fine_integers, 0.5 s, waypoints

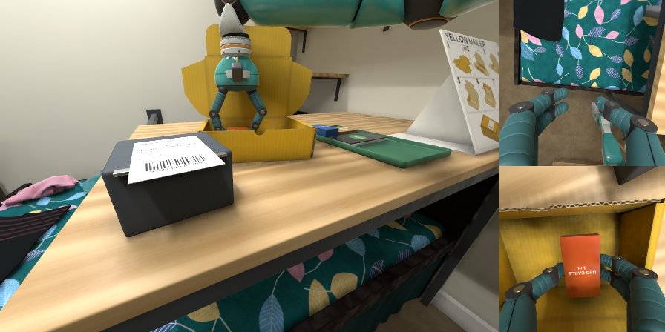R 555 -194 887, -1 0 -100, 32 95 0, 44, tips 0 -31 145, 12 31 146, -12 31 146. L 437 321 984, 18 0 -98, 1 -100 0, 39, tips 0 29 145, 12 -28 146, -12 -28 146. Base. Head -26 24. Camera 183 -41 978, 82 -40 -41, -44 -90 0
55540,-19364,88691,-5105,-30946,16,4447,0,-3088,14512,1152,3065,14623,-1151,3074,14633,43676,32061,98439,31256,129,2892,3930,0,2870,14509,1152,-2766,14629,-1151,-2776,14614,0,0,0,-4530,4197

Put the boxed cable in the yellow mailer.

55517,-19329,86087,-5074,-30974,-12,2951,0,-1317,14036,1151,1686,14322,-1152,1598,14325,43676,32083,98422,31255,133,2888,3970,0,2899,14516,1152,-2842,14619,-1151,-2833,14605,1,4,3,-4535,4219
